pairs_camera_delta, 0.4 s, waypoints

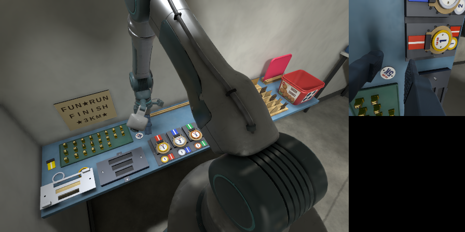R -121 70 858, 4 84 54, 12 53 -84, 43. Base. Camera 733, 0 -68 -73

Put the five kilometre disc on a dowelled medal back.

position x=-46 y=+20 z=+11 rotation rx=+8.1 ry=+16.8 rz=-3.4
